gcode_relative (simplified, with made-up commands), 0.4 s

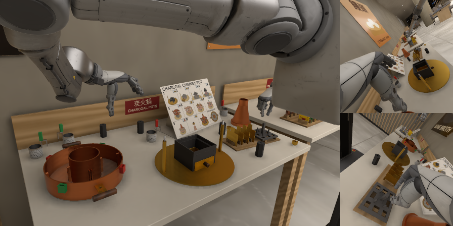R 506 -503 143, 0 0 -100, 13 99 0, 13, tips 15 30 134, 17 71 135, 7 47 80, -11 43 71. L 519 320 330, 12 -37 -92, -27 88 -39, 104, tips 8 15 130, 25 -117 132, 7 -118 133, -11 -118 129. Base. Camera -199 653 577, 76 -55 -34, -57 -82 3

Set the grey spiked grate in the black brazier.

T1 G91 G1 X0.1 Y0.3 Z-0.1 A0.0 B0.0 C0.0 S13.3
T2 G91 G1 X18.9 Y32.7 Z-9.3 A-2.3 B-0.5 C1.8 S103.7
